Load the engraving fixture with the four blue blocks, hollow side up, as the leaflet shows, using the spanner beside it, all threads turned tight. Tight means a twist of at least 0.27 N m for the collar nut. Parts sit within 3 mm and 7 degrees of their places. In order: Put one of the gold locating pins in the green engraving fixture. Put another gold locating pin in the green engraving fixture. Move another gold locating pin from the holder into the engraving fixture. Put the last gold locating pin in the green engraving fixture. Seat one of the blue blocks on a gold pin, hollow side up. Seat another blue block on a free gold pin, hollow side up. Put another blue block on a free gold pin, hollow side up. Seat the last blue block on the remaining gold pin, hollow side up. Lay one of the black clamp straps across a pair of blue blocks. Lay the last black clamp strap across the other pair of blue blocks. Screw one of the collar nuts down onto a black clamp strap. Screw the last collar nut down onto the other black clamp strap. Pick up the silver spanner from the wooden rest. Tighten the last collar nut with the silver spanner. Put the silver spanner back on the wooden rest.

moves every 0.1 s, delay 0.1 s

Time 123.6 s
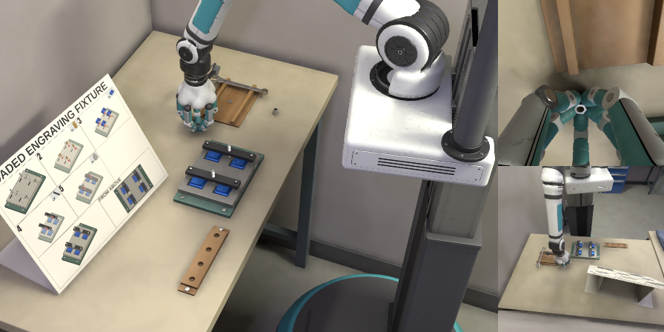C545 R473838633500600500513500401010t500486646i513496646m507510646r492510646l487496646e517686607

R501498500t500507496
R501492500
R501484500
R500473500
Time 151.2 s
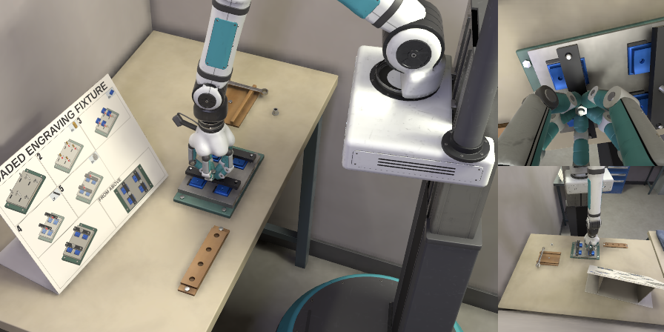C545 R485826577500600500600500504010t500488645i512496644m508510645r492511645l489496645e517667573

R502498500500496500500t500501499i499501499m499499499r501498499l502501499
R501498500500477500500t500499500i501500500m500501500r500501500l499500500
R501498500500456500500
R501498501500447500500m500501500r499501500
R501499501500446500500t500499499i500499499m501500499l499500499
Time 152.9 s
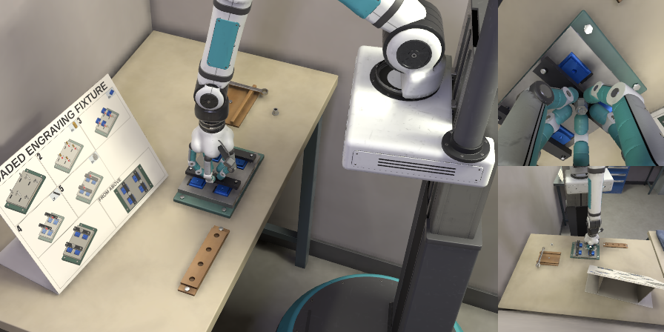C545 R485826577499600501409499540022t500481646i518494646m511515646r489515646l482494647e517666573

R501499501500448500500
R501499500500448500500
R501499500500448500500
R501499501500448500500
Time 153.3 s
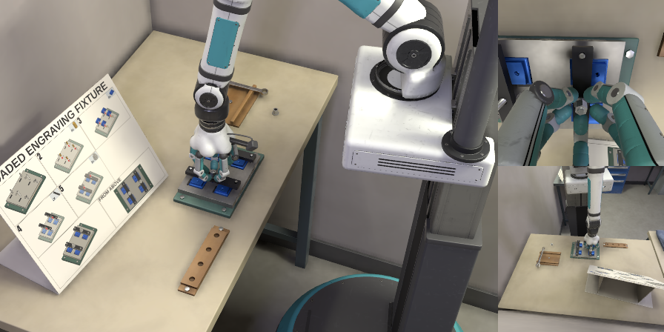C545 R485826577499600500406499465022t500481646i518494646m511515646r489515646l482494647e517666573

R501499501500448500500
R501499501500448500500
R501499500500448500500
R501500500500448500500
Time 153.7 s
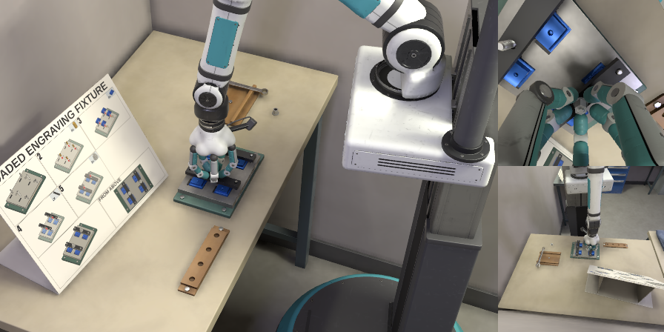C545 R485826577500600499458499409022t500481646i518494646m511515646r489515646l482494647e517666573

R501500501500448500500
R501499501500448500500
R501499501500448500500
R501499500500447501500
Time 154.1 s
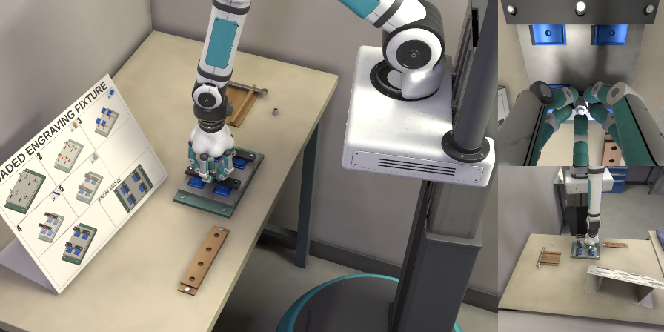C545 R485826577500600499534499406022t500481646i518494646m511515646r489515646l482494647e517667573

R501499500500462501500
R502499501500483500500
hold
R501499501
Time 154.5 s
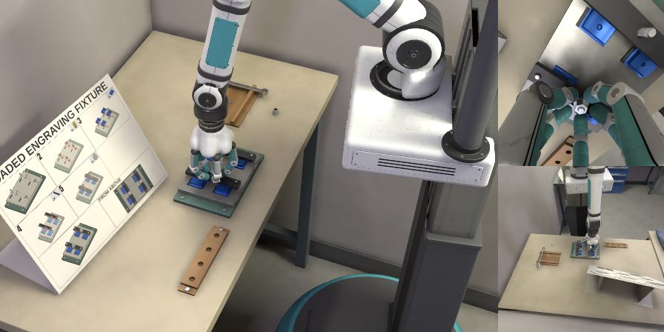C545 R485826577500600500577500437022t500481646i518494646m511515646r489515646l482494647e517666573

Rl501500500
Rt500504500i497501500m498497500r503497500l504501500
R501500501t500505500i496501500r503496500l505502500
Rt500505500m497496500r503496500l505502500
Rt500501499i498501499m499498499r501498499l503501499
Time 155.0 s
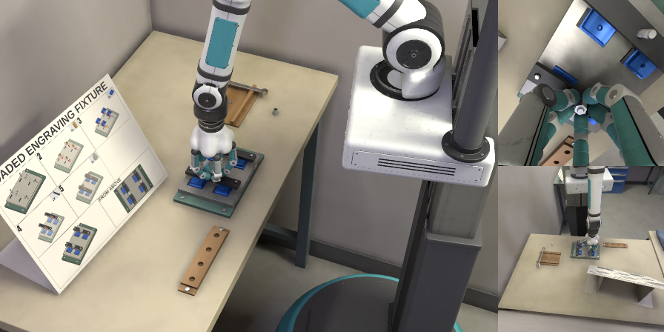C545 R485826577500600500577500437016t500485647i516495646m510513646r491513647l485495647e517667573

Rt500504498i494502497m496495497r504495497l507502497
Rt500506496i492503495m495493495r505493495l509503494
Rt500504498i495502497m497496497r504495497l507502496
R501499500500501500500t500504498i495502497m497496497r504495497l507502496
R502499500500516500500t500504498
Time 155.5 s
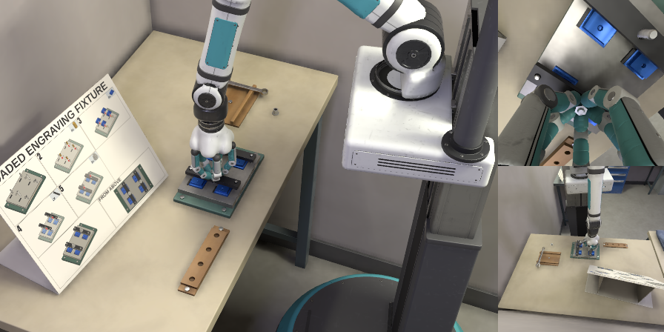C545 R485826577500600500577500437010t500486646i513496645m508510645r493510645l487496646e517667573

R502499501500538500500r503495497
R501499501500550500500
R501499501500552500500t500505497i494503497m495495497r503494496l508502495
R502499501500552500500t500507497i492503496m494494496r504492495l510502494
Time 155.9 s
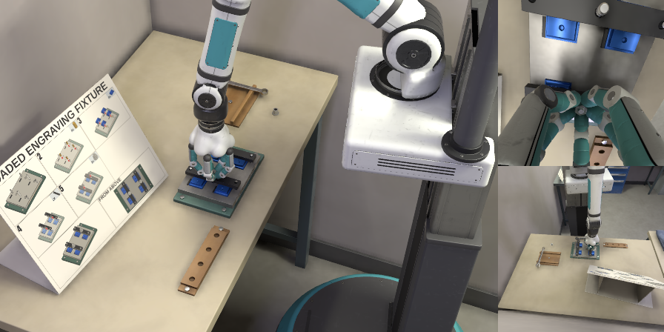C545 R485826577500600500532500405010t500486646i512496645m508510645r493511645l487496646e517667573

R502499501500553500500t500507496i491503495
R501499501500552500500r505491495l511502494
R501499500500552500500
R501499500500552500500
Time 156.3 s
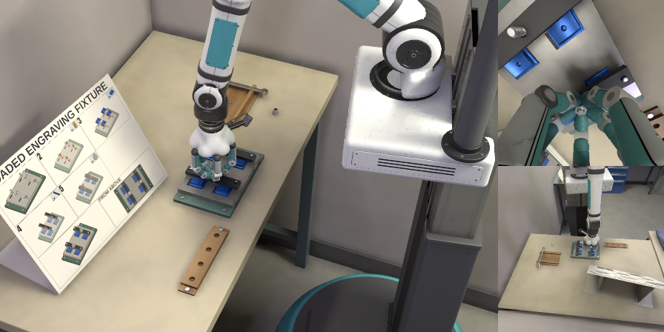C545 R485826577500600500456500410009t500487645i512496645m507510645r493510645l487496646e517667573

R502499501500552500500
R502499501500552501500
R502499501500552501500
R502499500499552500500
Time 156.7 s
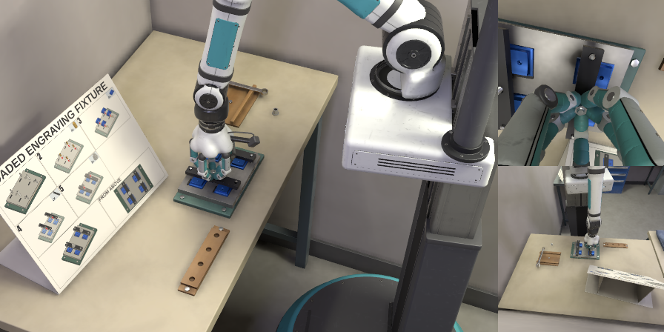C545 R485826577499600500410499457009t500487645i512496645m507510645r493510646l487496646e517667573

R501499500499552500500t500506497i492503496m494494495r504491494
R501499501500552500500
R502499500500552500500
R502499500500552500500
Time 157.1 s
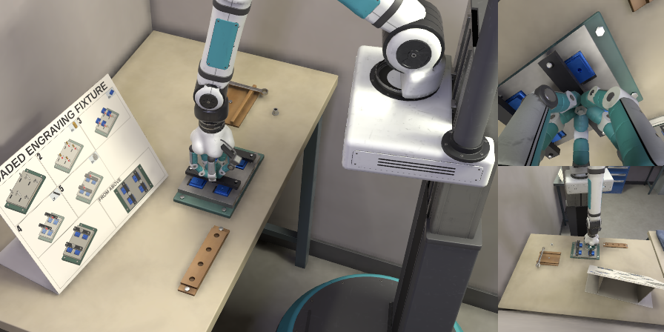C545 R485826577499600501409499542009t500487645i512496645m507510645r493510645l487496646e517667573

R501499501500552500500
R501499501499553500500
R502499501499553500500
R502499500500552500500
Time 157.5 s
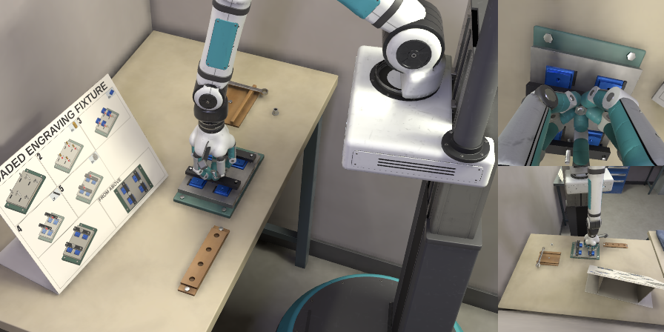C545 R485826577500600500465500594009t500487645i512496645m507510645r493510645l487496646e517667573

R501499500500552500500
R501499500500552500500
R502499500500552500500
R502499500500552500500
